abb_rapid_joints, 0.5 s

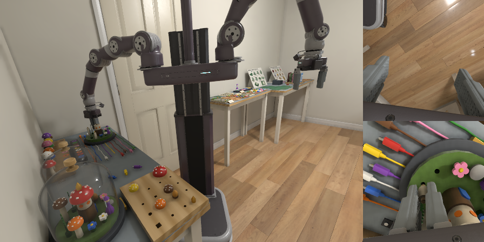R joints 109 87 3 54 1 35 -103, -105 -664 850, 0 -1 -100, 12 99 0, 13. L joints 89 24 31 101 0 25 -89, 66 545 1058, 0 0 -100, 0 100 0, 94. Torso joints 881. Base. Camera 879 25 1199, -94 -10 -32, -8 99 -8
T_ROB_R: MoveAbsJ [109.2,87.5,3.0,54.3,0.5,35.0,-102.6], vmax, fine, tool0;
T_ROB_R: g_MoveTo 13.0;
T_ROB_L: MoveAbsJ [88.8,23.6,31.3,100.5,0.0,24.6,-88.8], vmax, fine, tool0;
T_ROB_L: g_MoveTo 94.0;
Set_torso [880.9];
Set_base [0.0,0.0,0.0];

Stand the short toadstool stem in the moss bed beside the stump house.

T_ROB_R: MoveAbsJ [109.1,90.4,2.4,51.5,0.5,35.5,-102.6], vmax, fine, tool0;
T_ROB_R: g_MoveTo 8.1;
